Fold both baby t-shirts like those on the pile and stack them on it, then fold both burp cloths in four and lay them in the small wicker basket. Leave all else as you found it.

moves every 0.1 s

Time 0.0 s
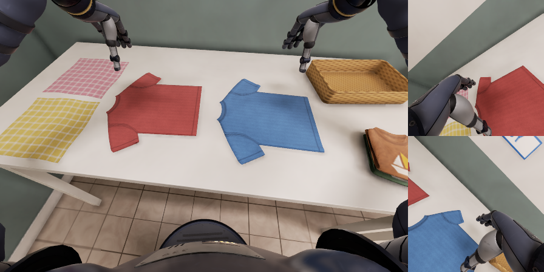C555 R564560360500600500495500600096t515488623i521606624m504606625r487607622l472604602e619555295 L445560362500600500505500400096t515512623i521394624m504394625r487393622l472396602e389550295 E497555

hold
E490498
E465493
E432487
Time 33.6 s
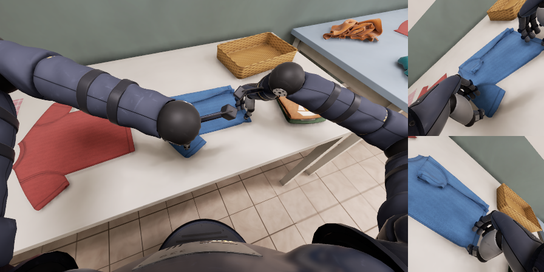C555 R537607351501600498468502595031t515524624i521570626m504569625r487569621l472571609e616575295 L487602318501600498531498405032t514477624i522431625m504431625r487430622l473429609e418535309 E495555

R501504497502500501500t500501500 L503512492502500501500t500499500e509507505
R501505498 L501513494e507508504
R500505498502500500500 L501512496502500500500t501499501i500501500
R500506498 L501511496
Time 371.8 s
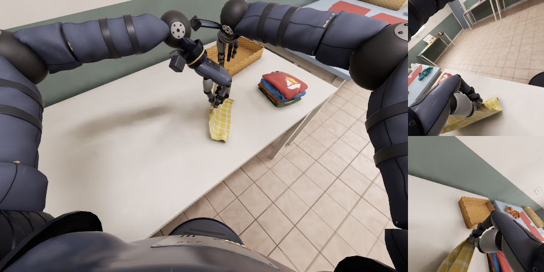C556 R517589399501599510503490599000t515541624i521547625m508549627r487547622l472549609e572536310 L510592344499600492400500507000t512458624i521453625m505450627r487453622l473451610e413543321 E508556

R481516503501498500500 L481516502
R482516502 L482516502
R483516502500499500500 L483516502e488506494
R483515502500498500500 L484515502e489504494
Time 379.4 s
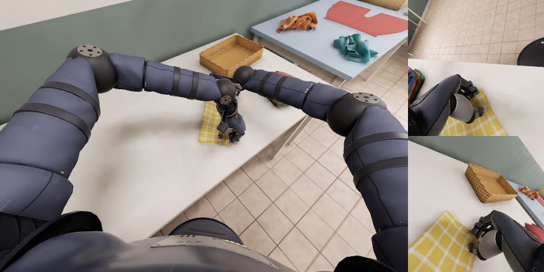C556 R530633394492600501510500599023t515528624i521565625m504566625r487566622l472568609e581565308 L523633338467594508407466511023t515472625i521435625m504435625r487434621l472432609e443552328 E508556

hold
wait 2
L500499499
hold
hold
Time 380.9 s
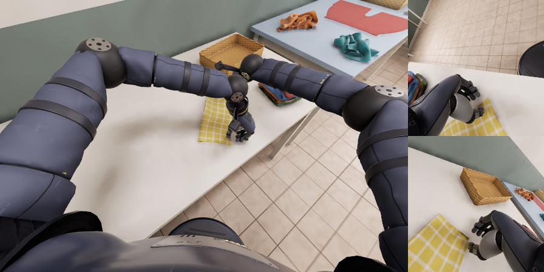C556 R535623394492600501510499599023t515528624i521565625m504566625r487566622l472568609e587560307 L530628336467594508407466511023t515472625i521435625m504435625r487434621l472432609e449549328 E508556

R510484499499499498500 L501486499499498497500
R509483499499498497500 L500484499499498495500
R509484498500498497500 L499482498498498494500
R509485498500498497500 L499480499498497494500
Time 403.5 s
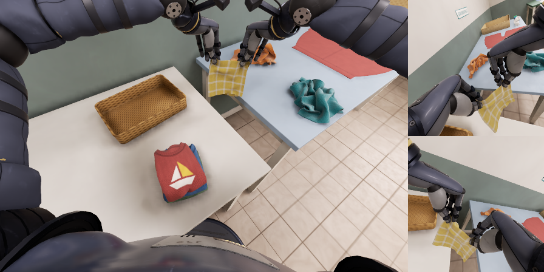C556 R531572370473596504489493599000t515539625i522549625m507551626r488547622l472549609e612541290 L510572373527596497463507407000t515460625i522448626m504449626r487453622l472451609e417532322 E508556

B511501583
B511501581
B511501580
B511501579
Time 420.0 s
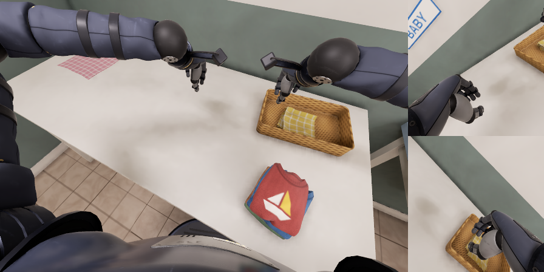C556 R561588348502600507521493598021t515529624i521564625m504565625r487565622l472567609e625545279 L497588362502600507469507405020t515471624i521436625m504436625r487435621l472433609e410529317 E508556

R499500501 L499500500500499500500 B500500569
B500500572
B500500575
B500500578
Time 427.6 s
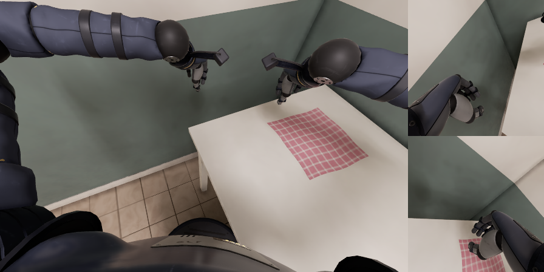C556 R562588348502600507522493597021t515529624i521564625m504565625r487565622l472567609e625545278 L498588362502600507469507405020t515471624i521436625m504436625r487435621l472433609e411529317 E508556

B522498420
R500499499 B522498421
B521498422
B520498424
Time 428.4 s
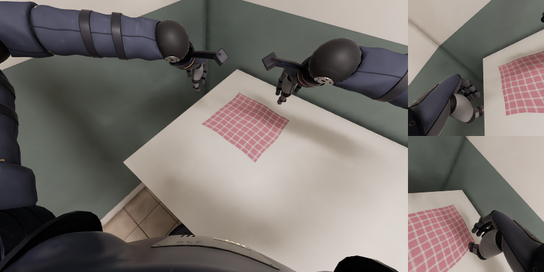C556 R562588348502600507522493597021t515529624i521564625m504565625r487565622l472567609e625545278 L498588362502600507469507405020t515471624i521436625m504436625r487435621l472433609e411529317 E508556

B514499446
R499499500 B513499451
L499499499 B511499457
R499500500 B509499465
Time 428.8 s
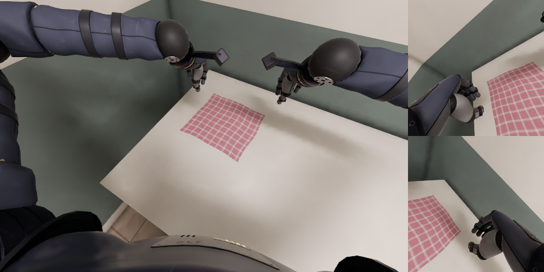C556 R561588348502600507522493597021t515529624i521564625m504565625r487565622l472567609e625545278 L498588362502600507469507405020t515471624i521436625m504436625r487435621l472433609e411529317 E508556

L498500499 B507499473
B505499480
B503499488
R498499500500499500500
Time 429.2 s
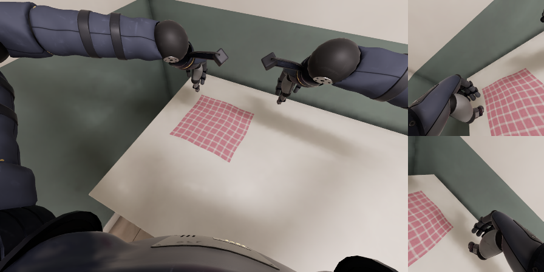C556 R561588348502600507522493597021t515529624i521564625m504565625r487565622l472567609e625545278 L498588362502600507469507405020t515471624i521436625m504436625r487435621l472433609e410529317 E508556

L499499500
hold
hold
hold
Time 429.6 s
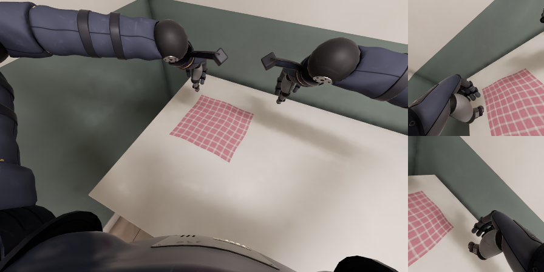C556 R561588348502600507521493598021t515529624i521564625m504565625r487565622l472567609e625545279 L497588362502600507469507405020t515471624i521436625m504436625r487435621l472433609e410529317 E508556

R495504500500502500500t500495500i500505500m500505500r500506500l500506500 L498504502500501500500t500505500i500495500m500495500r500495500l500495500 B500500500
R489508499499504500500t500486500i500514500m500514500r500510500l500514500 L495509505499503500500t500514500i500486500m500486500r500487500l500487500
R484511498498506500500t500486500i500514500m500514500r500511500l500514500 L493514507498504500500t500514500i500486500m500486500r500486500l500486500
R481514499498507500500r500510500l501508500 L492517509498504501500
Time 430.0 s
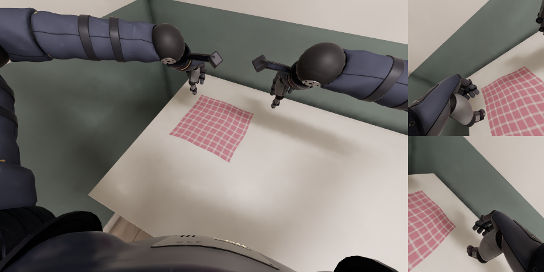C556 R557591348502600506526494596043t515518624i521576625m504576625r487574622l472579609e621546283 L496592364502600505465505406043t515482624i521424626m504424625r487424622l472422610e409532317 E508556

R480518499498508501500l500503500 L491519509499505501500
R479521498498508501500l500501500 L491521509499505501500
R479523498499508501500 L492524509498505500500
R479525498499508500500 L492526509498505500500e499510501
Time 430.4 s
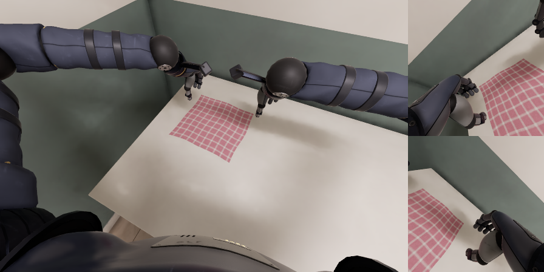C556 R548600347501600503538497592050t515514624i521579625m504580625r487580622l472582609e613550292 L492601368501600502458503409050t515486624i521421625m504421625r487420621l472418609e406537317 E508556

R481527498498507500500 L492528509499504501500
R483528499499506501500 L494527508500503501500
R487528499499504501500 L496528505499502500500
R490528499499503500500 L497527504500502500500
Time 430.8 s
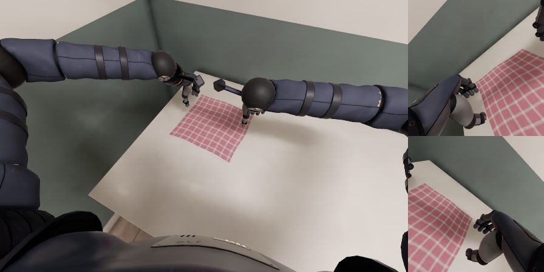C556 R540613347500600501546499589050t515514624i521579625m504580625r487580622l472582609e605556298 L489614371500600500453500412050t515486624i521421625m504421625r487420621l472418609e407543318 E508556

R493527500 L498526503500501500500
R495526500 L499525502
R497523500 L499522502e503509502
R498521500 L500519501
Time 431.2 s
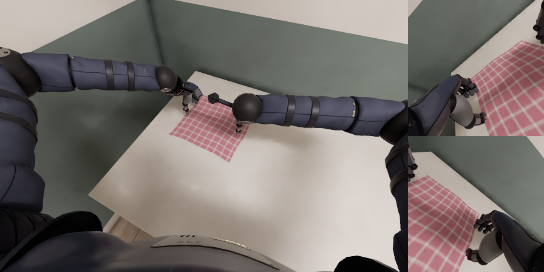C556 R538624347501600500548500588050t515514624i521579625m504580625r487580622l472582609e602562299 L488625373500600500453500412050t515486624i521421625m504421625r487420621l472418609e408548319 E508556

R498518500 L500515500
R499514499 L499512500
R500507499 L499507500
R500502500
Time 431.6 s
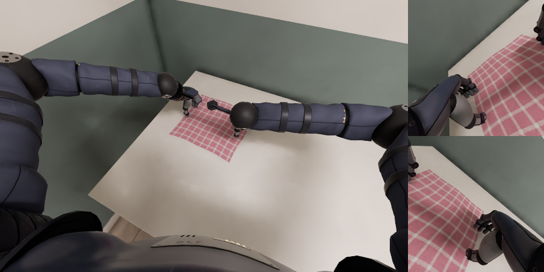C556 R537630346501600500547499588050t515514624i521579625m504580625r487580622l472582609e600565299 L488630373500600500453500412050t515486624i521421625m504421625r487420621l472418609e409551319 E508556

hold
hold
R500502500 L500502500
R500504500 L500504500
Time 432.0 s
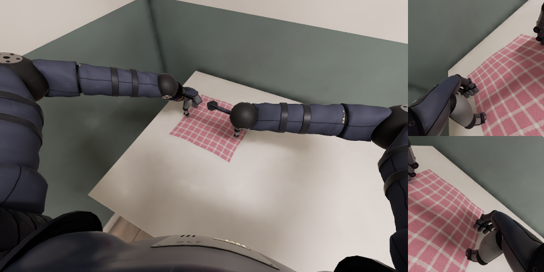C556 R537631347501600500547499588050t515514624i521579625m504580625r487580622l472582609e600565299 L488631373500600500453500412050t515486624i521421625m504421625r487420621l472418609e409551319 E508556

R500505500 L501506501
R500506500 L501507502
R500508501 L501507501
R500508501 L501507501
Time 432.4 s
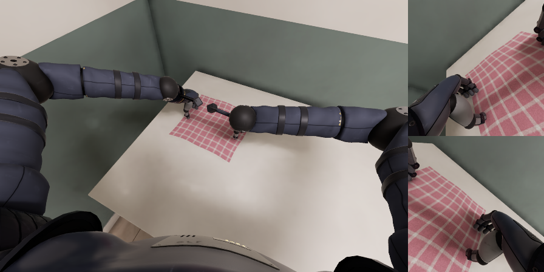C556 R537634347501600500547499588050t515514624i521579625m504580625r487580622l472582609e600567299 L489634373500600500453500412050t515486624i521421625m504421625r487420621l472418609e410553320 E508556

R500506500 L501506501
R500504500 L501504501
R500502500 L500502501
hold
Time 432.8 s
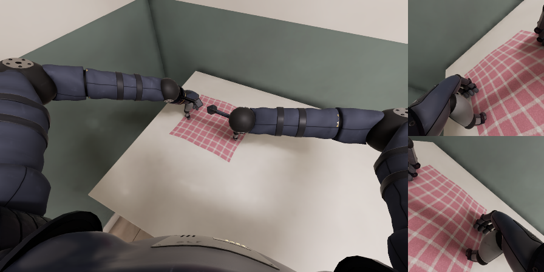C556 R537635347501600500547499588050t515514624i521579625m504580625r487580622l472582609e600568300 L489635374500600500453501412050t515486624i521421625m504421625r487420621l472418609e410554320 E508556

Lm500499500
hold
Rt500505500i500496500m500496500r500496500l500496500 Lt500495500i500504500m500504500r500504500l500503500
Ri500495500m500495500r500495500l500495500 Li500505500r500505500l500504500
Rt500505500i500495500m500495500r500495500l500495500 Lt500495500i500505500m500505500r500505500l500504500
R500502500501500500500t500504500i500495500m500495500r500495500l500495500 L500502500t500496500i500505500m500505500r500505500l500504500
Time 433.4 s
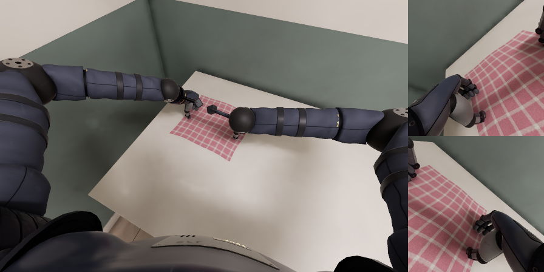C556 R537635347501600501547499588042t515518624i521574625m504575625r487575622l472577609e600568300 L489635374500600500453501412042t515482624i521426625m504426625r487425621l472422609e410554320 E508556

Rt500504500i500495500m500495500r500495500l500495500 L500502500501500500500t500496500i500505500m500504500r500505500l500504500
Rt501504500i500495500m500495500r500495500l500495500 Lt500496500i500505500m500504500r500505500l500504500
Rt501504500i500495500m500495500r500495500l500495500 L500502500t500496500i500505500m500504500r500505500l500505500
Rt501504500i500495500m500495500r500495500l500495500 Lt500495500i500505500m500504500r500505500l500505500
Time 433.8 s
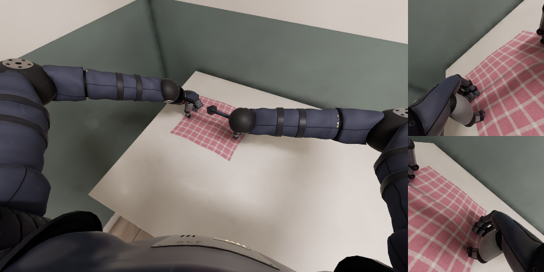C556 R537635347500600501547499588033t515520624i521568625m504568625r487568622l472570609e600568300 L489635374500600501453501412034t514480624i521432626m504431625r488432621l472428609e410555320 E508556

Rt501505500i500495500m500495500r500495500l500495500 Li500505500m500504500r500505500l500505500
Ri500495500m500495500r500495500l500495500 Lt501495500i500506500m500504500r500505500l500505500
Rt500505500i500495500m500495500r500495500l500495500 Lt501494500i500506500m500504500r500505500l500505500
Rt500505500i500495500m500495500r500495500l500495500 Lt501494500i500506500m500504500r500505500l500506500
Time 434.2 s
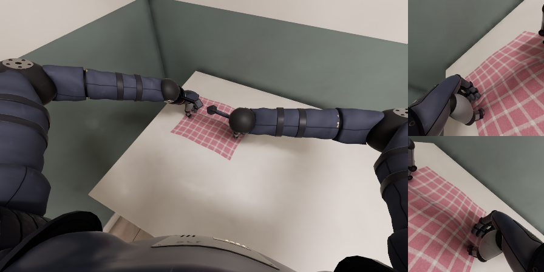C556 R537635347500600501547499588024t515524624i521562625m504562625r487562622l472564609e600568300 L489635374500600501453501412023t515476625i521439626m504436625r488438622l472434609e410555320 E508556

R500502501501500499500t500506500i500495500m500495500r500494500l500495500 Lt500494500i500506500m500504500r500505500l500506500
Rt500506500i500495500m500495500r500494500l500495500 L500502500501500499500t500494500i500506500m500504501r500505500l500506500
Rt500506500i500494500m500495500r500494500l500495500 Lt500493499i500506499m500505500r500505500l500506500
Rt501506500i500494500m500495500r500494500l500495500 Lt501493500i500507500m500505500r500505500l500506500
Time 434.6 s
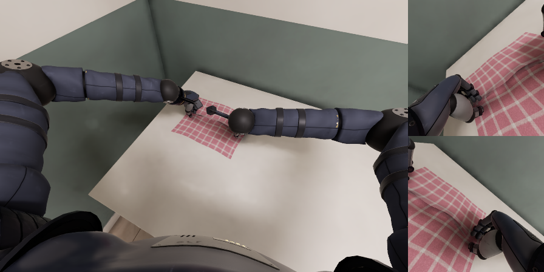C556 R537635347501600502547498588012t514529625i521555626m504556626r487555622l472557609e599568300 L489635374501600502453502412011t515469624i521446625m504442625r487444622l472442610e410555320 E508556

R501502502t501506500i500494500m500495500r500494500l501495500 Lt500494500i500506500m500506500r500505500l500506500
Rt501507500i500494499m500495500r500494500l501495500 L501502501t500494500i500506499m500505500r500505500l501506500
Rt500507500i500494499m500494500r500495500l500495500 Lt500493500i500505499m500505500r500505500l501506500
Rt500507500m500494500l500495500 Lt500492499m500506499r500505500
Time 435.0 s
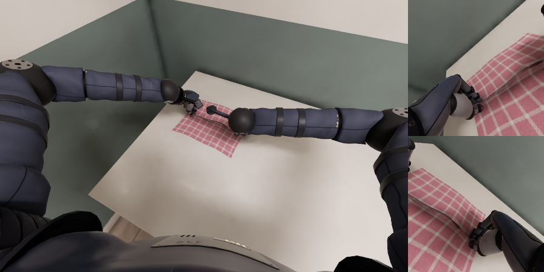C556 R537635347501600502547498588001t515534625i521549625m504550626r487548622l472551609e599568300 L489635374501600502453502412002t515466626i521451625m504448626r487450622l473450610e410555320 E508556

Rt500505499i500499499m500498499 Lt500495499m500506499
Rt502518494i499492497m500495497 Lt501490497i499503499m500502499
R500503500t503530488i498486494m501492496 L500503500t502477492i499511496m500504497
Rt505539481i497481490m501489494 Lt504466484i498517492m501507495
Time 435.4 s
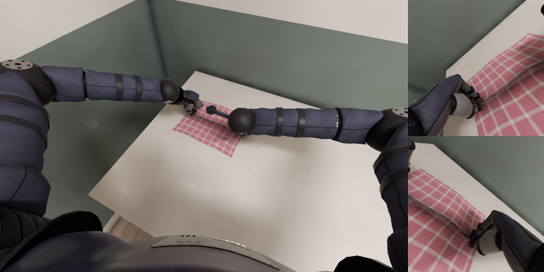C556 R537635347501600502547498588000t515535625i522548625m504548626r487547622l473549609e599568300 L489635374501600502453503412000t515463625i522450626m504449625r487453622l473451610e410555320 E508556

Lt505462482i498520491m501509495
Ri496482491
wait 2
Li498521490m500510495
hold
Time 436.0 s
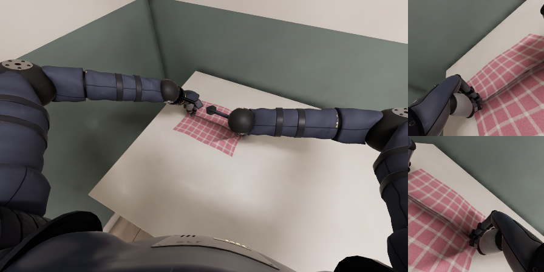C556 R537635347501600502547498588000t515536625i522548625m506548625r487547622l473549609e599568300 L490635374501600502453503412000t514462625i521449626m504449625r487453622l473451610e410555320 E508556

R500500501 L499501500t505463482i498521490m501510495
R500498501 L500498500
R500495501501500500500 L500495500
R500492500t505536482 L500492500i497522489
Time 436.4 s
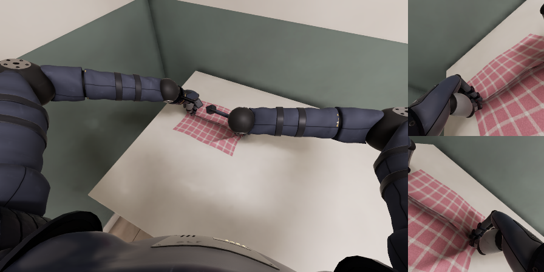C556 R537634347501600502547498588000t515537625i522548625m506548625r487547622l473549609e599567299 L489634373501600502453502412000t514461625i522448626m502450625r487453622l473451610e409554319 E508556

R500490500 L500490499501500500500e499491500
R500489500 L500489499
R500488500 L501488500
R500488500 L501488500t505464482
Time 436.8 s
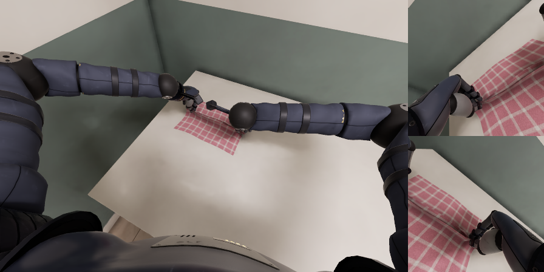C556 R537628347501600503547497588000t515537625i522548625m506548625r487547622l473549609e600565300 L489628373501600503453503412000t514461625i522448626m502449625r487453622l473451610e409551319 E508556

R500489500 L500489499
R500489500 L500489500
R500490500 L500490500
R500491500 L500491500
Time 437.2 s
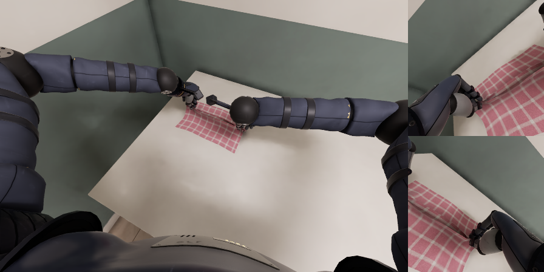C556 R537624347501600503547497588000t515537625i522548625m506548625r487547622l473549609e600562300 L489624373501600503453503412000t514461625i522448626m502449625r487453622l473451610e408548319 E508556

R500493500500500499500 L501493500
R499495500 L501494499
R499497500
hold
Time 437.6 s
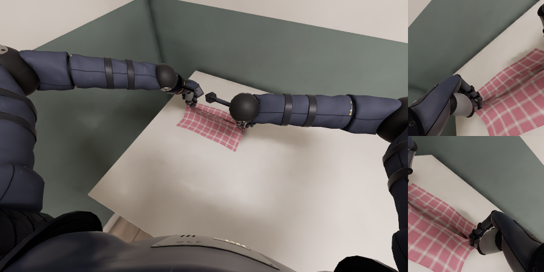C556 R536621347502600503547497588000t515537625i522548625m506548625r487547622l473549609e600561300 L490621373501600503453503412000t514461625i522448626m502449625r487453622l473451610e408547319 E508556

hold
hold
R500497500 L500497500
R500494500 L500494500
R500491500 L500491500
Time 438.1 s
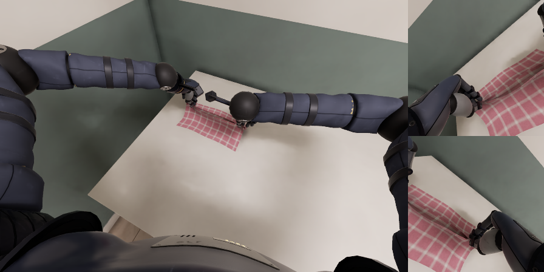C556 R536620347502600503547497588000t515537625i522548625m506548625r487547622l473549609e600560300 L490620373501600503453503412000t514461625i522448626m502449625r487453622l473451610e408546319 E508556

R500490500 L500489500
R500489500 L500488500
R500487500 L500487500
R500486500501500500500 L499486500501500499500e497492498
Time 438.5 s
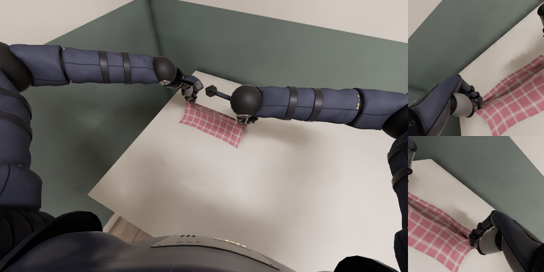C556 R536615348502600503547497588000t515537625i522548625m506548625r487547622l473549609e601558301 L490615373501600503453503412000t514461625i522448626m502449625r487453622l473451610e407544318 E508556

R500486499 L499485499e498489498
R500485499 L500486499e498491498
R501485500 L500486500
R501486501 L500485500
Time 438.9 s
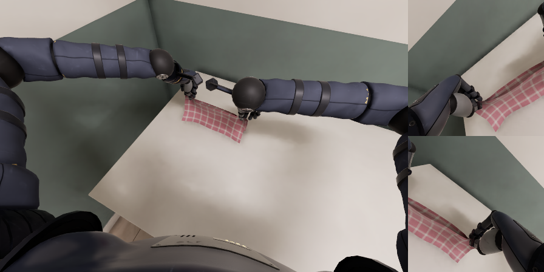C556 R536609348502600504547496588000t515537625i522548625m506548625r487547622l473549609e601555301 L489609373502600504453504412000t514461625i522448626m502449625r487453622l473451610e406541317 E508556

R500487500501500499500 L500487499501500500500
R500487501 L500488500
R500489502501499500500 L500488500501499500500
R503490506501498500500 L501490502501498499500
